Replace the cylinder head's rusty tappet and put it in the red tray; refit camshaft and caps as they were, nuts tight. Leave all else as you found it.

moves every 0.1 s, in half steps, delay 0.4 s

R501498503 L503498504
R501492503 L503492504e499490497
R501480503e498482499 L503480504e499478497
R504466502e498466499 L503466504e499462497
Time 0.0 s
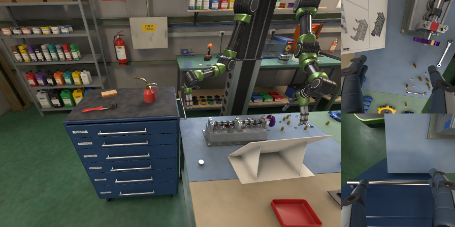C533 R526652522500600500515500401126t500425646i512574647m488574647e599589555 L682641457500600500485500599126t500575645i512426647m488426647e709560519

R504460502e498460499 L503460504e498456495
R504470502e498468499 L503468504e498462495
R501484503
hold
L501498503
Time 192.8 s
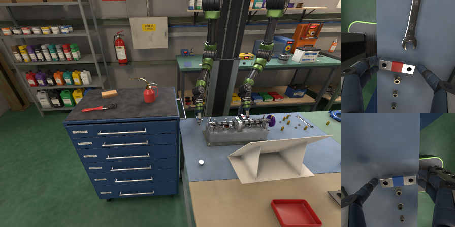C533 R551694525501600503496497600086t500448646i512551647m488550647e579583601 L645694529502600502508502400085t500552646i512449647m488449647e688585597

L500500500
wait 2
L500490500
L500478500
L500460500
L499446497
L490426481
L479408459
L469398443
L463394437499502502500
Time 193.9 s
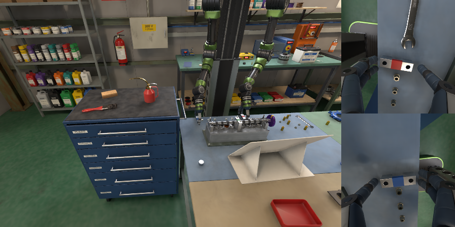C533 R551694525501600503496497600086t500448646i512551647m488550647e579583601 L645690529502600502508502400085t500552646i512449647m488449647e690585598

L463394434
L463396433
L461402429
L453414423498502499500
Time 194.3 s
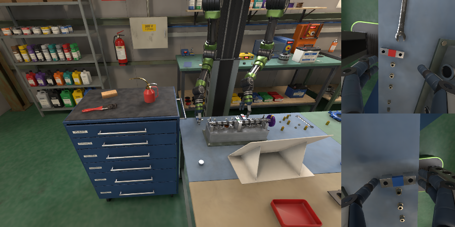C533 R551694525501600503496497600086t500448646i512551647m488550647e579583601 L642676524502600502508502400085t500552646i512449647m488449647e691584600

L444434413
L436458404
L430480399499500502500
L426494397
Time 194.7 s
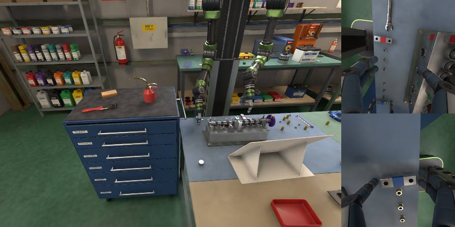C533 R551694525501600503496497600086t500448646i512551647m488550647e579583601 L635658512501600501507501400085t500552646i512449647m488449647e686585595

L424500396
L427502399497502501500
L438500417
L455500440
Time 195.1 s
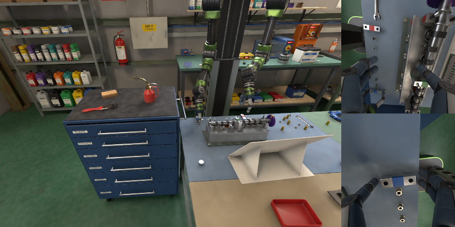C533 R551694525501600503496497600086t500448646i512551647m488550647e579583601 L625649496501600501506501400085t500552646i512449647m488449647e675586581

Rt500501500 L475498466
L491498486499500502500
hold
hold
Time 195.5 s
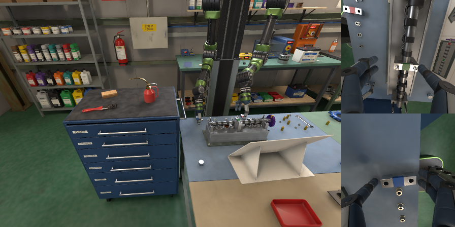C533 R551694524501600503496497600086t500448646i512551647m488550647e579583601 L612650478501600500505500400085t500552646i512449647m488449647e662583564

L501500503
hold
hold
L502524501t500498500i500502500m500502500
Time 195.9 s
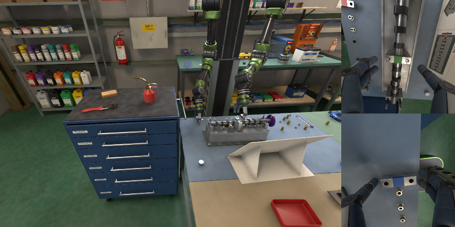C533 R551694525501600503496497600086t500448646i512551647m488550647e579583601 L609650474500600500505500400085t500552646i512449647m488449647e659581560

L504548502t500497500m500503500
L504560502t500498500m500502500
Rt500499500 L503548504t500497500i500502500m500503500
L501528503t500500499i500501500m500501500
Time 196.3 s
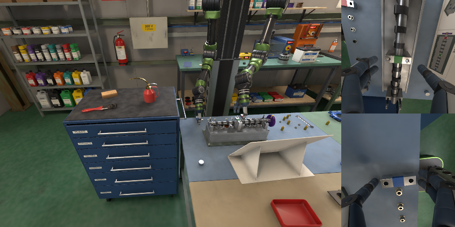C533 R551694525501600503496497600085t500448646i512551647m488550647e579583601 L609650474500600500505500400085t500552646i512449647m488449647e659581560

L501512503t500501500m500499500
Lt500501500m500499500
Lt500495499i500504500m500504499
Lt500495499m500505499
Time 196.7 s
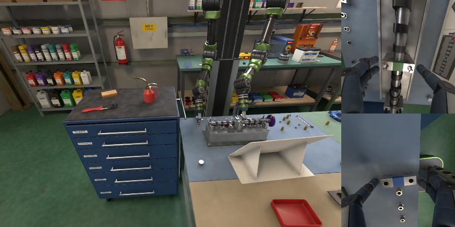C533 R551694525501600503496497600085t500448646i512551647m488550647e579583601 L609659474500600500505500400080t500549646i512451647m488452647e658580558

Lt500495498i500504499m500505498
Lt500494494i500505497m500507494
Lt500494493i500505495m500506493
Rt500500499 Lt500496495i500505494m500503496
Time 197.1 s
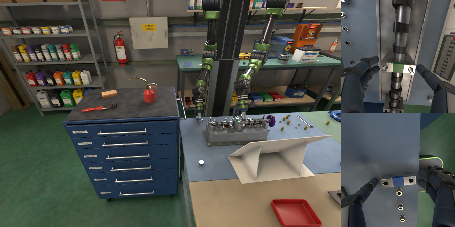C533 R551694525501600503496497600086t500448646i512551647m488550647e579583601 L609660474500600500505500400077t500547645i512453647m488454646e658580558

Lt500498500i500501500m500501500
Lt500495502i500502502m500504502
Rt500500501 Lt500492501i500505503m500506501
Rt500500501 Lt500492500i500506501m500507500
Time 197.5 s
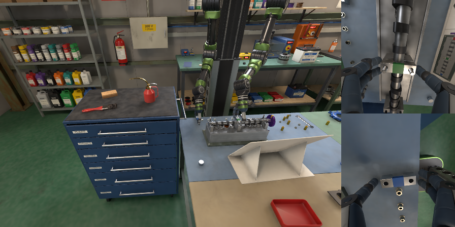C533 R551694525501600503496497600086t500448646i512551647m488550647e579583601 L609660474500600500505500400067t500542639i512458643m488459641e658580558

L502496501t500492499i500507500m500508499
L502488501i500506499
L501476503m500507499
L501460503
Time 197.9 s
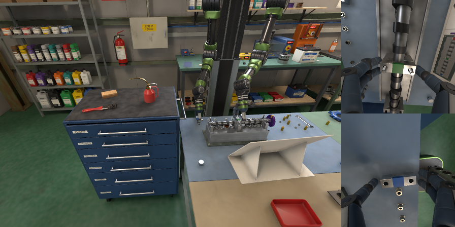C533 R551694525501600503496497600086t500448645i512551647m488550647e579583601 L609660474500600500505500400066t500541640i512458644m488459642e658580558

L501448503
L501442503
L503444504
L502460501
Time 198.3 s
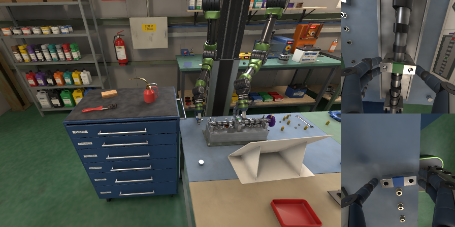C533 R551694525501600503496497600086t500448646i512551647m488550647e579583601 L609658474500600500505500400065t500541640i512459644m488459642e658580558

L502478501
hold
hold
hold
